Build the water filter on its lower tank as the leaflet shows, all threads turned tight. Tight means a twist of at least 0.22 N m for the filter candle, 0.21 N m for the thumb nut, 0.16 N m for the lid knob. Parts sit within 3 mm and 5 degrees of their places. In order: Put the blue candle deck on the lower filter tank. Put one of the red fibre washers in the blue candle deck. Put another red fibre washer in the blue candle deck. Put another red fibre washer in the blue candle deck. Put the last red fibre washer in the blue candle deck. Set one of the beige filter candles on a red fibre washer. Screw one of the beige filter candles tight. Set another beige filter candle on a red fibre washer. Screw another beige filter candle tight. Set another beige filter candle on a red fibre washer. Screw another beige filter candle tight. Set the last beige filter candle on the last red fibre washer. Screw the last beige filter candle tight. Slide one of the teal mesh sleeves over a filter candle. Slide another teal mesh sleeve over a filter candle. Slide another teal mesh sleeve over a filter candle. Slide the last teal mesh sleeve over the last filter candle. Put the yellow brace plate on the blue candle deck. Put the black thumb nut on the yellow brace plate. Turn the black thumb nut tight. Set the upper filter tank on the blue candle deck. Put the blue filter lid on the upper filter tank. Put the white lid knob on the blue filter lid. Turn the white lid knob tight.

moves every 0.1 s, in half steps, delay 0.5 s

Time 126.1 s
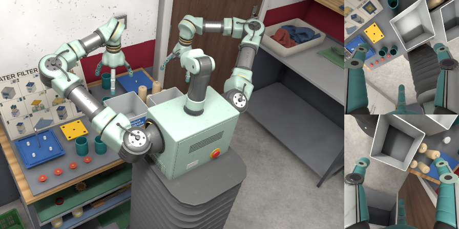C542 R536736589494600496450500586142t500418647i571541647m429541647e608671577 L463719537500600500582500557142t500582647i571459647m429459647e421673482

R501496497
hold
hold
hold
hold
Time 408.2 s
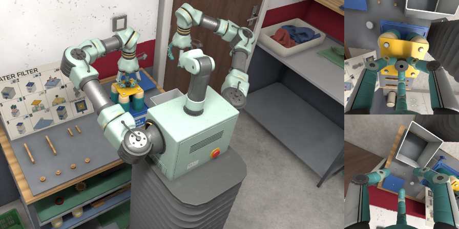C542 R534723590500600500414500449059t500462646i532518646m467519646e601685584 L476737555499600500591500458026t500521646i518490647m482489646e436674497

hold
Lt500492497i490506496
hold
hold
Lt500496499i495503498m504502499
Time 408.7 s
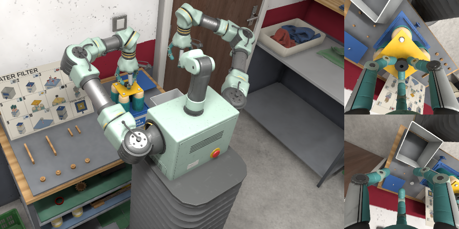C542 R534723590500600500414500449059t500462646i532518646m467519646e601685584 L476737555500600500526500403026t500522646i518490647m482489646e436671497

Lt500501500i500500499m501500500
Lt500501500i501499500m499499500
L498498497500496500500t500503500i503499500m498498500
L500498496500468500500t500503500i503498500m497498500
L500498496500436500500t500505500i505497500m496497500
L500498496500402500500t500503500m497498500
L500498496500384500500m498499500
L500498496500374500500
L500498496502370499500m499500500e494520506
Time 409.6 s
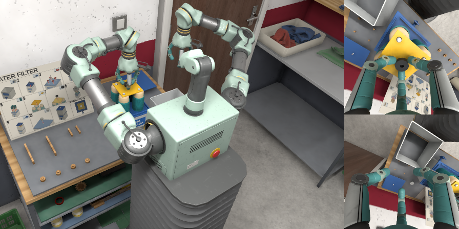C542 R534723590500600500414500449059t500462646i532518646m467519646e601685584 L476737555500600500520500402030t500524647i519489647m480489646e437671497

L498498497502370499500
L500498496500370500500
L498498497500370500500
L501498497500370500500
L501498497501370502500
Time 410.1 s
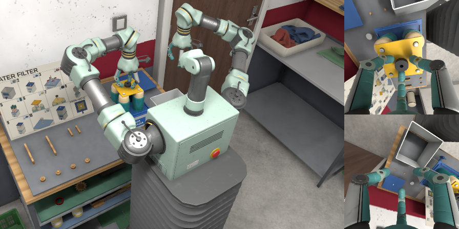C542 R534723590500600500414500449059t500462646i532518646m467519646e601685584 L476737555500600500585500447039t500528647i524486647m477486647e436672497

L501498497501370502500
L500498496501370502500e497522507
L500498496500370500500
L500498496500368500500
L501496497502368499500
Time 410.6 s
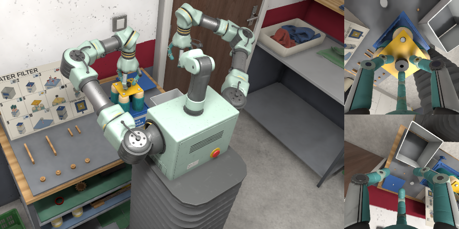C542 R534723590500600500414500449059t500462646i532518646m467519646e601685584 L476737555500600500590500544040t500528647i524486647m476486647e435676497

L501498497501370502500
L500498496500370500500
L500498496500370500500
L500498496502370499500
L500498496500370500500e501528509
